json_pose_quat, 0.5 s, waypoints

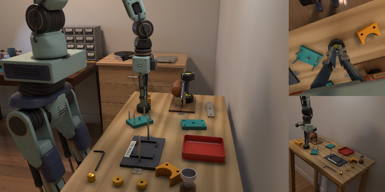R 399 42 50, 0 1 -100, -1 100 1, 8. Base. Camera 664 -919 430, -25 91 -34, 97 26 -1
{"arm": {"position": [0.399, 0.042, 0.050], "rotation": [0.001, 0.003, -1.000, -0.003], "gripper": 0.008}, "base": [0.000, 0.000, 0.000]}

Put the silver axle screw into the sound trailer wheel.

{"arm": {"position": [0.399, 0.042, 0.053], "rotation": [0.000, 0.007, -1.000, 0.000], "gripper": 0.023}, "base": [-0.001, 0.001, 0.000]}
